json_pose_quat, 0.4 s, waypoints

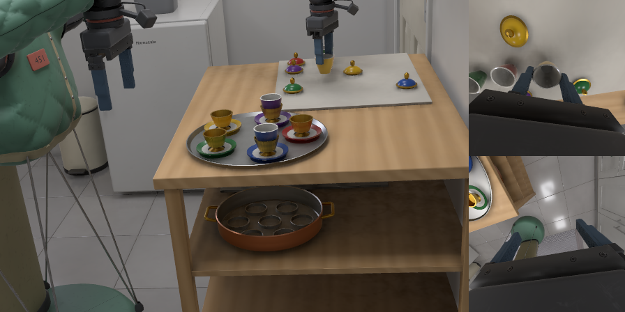R 513 -431 243, 0 0 -100, 0 -100 0, 110. L 817 338 77, 0 0 -100, -34 -94 0, 53. Base. Camera 973 -1500 594, -22 89 -40, 98 19 -9
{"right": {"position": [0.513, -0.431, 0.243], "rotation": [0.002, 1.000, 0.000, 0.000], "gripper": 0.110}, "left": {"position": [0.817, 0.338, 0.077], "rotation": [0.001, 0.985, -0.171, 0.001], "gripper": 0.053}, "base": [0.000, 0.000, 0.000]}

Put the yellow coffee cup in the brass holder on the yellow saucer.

{"right": {"position": [0.513, -0.432, 0.243]}, "left": {"position": [0.775, 0.266, 0.116], "rotation": [0.000, 0.985, -0.171, 0.000], "gripper": 0.043}}
